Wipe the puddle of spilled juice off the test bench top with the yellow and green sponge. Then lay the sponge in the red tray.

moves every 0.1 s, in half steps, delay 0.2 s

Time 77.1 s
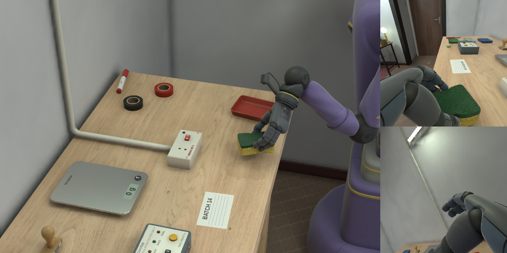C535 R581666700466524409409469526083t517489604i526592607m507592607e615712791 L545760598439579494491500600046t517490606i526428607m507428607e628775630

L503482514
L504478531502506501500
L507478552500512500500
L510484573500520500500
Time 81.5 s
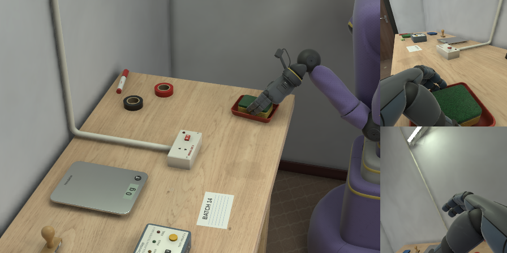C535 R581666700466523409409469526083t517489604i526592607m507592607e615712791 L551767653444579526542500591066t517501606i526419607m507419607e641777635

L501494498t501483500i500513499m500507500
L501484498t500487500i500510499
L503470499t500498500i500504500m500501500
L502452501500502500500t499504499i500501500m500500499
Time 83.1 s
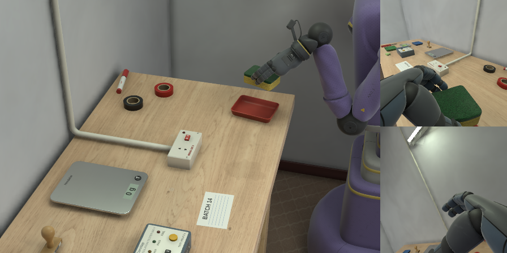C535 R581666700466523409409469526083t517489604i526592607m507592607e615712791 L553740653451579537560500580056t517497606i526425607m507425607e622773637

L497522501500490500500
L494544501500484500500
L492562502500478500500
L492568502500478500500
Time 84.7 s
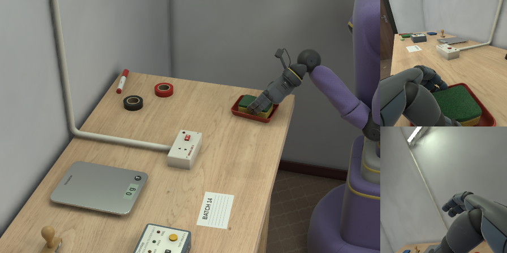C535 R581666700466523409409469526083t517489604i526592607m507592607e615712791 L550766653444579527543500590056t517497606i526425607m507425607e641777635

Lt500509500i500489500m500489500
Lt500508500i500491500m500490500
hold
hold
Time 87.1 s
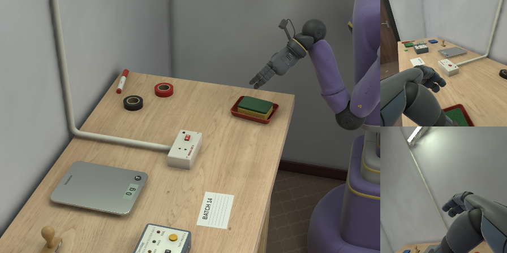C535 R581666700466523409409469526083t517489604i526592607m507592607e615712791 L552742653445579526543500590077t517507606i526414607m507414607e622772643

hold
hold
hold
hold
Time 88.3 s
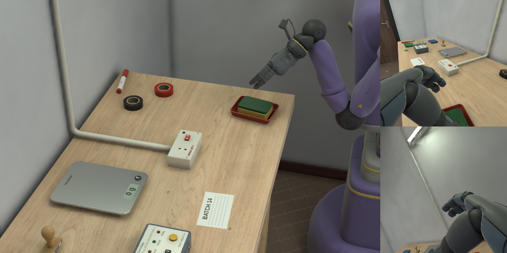C535 R581666700466523409409469526083t517489604i526592607m507592607e615712791 L552742653445579526543500590077t517507606i526414607m507414607e622772643

done
